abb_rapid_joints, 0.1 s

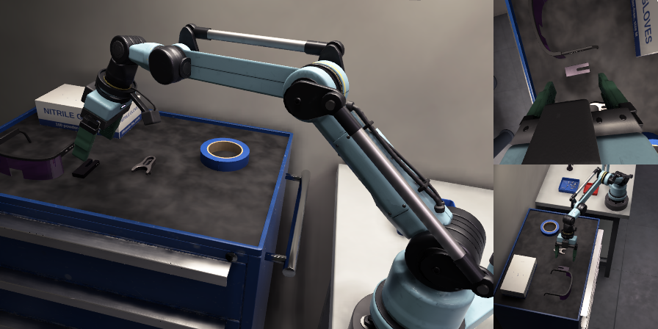R joints -22 55 96 9 67 -23, 576 272 1036, 30 29 -91, 69 -72 0, 84. Camera -167 427 1432, 70 -50 -51, -54 -84 8
MoveAbsJ [-22.4,54.6,95.6,9.5,67.0,-23.1], vmax, fine, tool0;
g_MoveTo 84.0;

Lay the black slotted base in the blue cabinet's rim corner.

MoveAbsJ [-22.3,61.8,92.6,10.6,66.4,-25.0], vmax, fine, tool0;
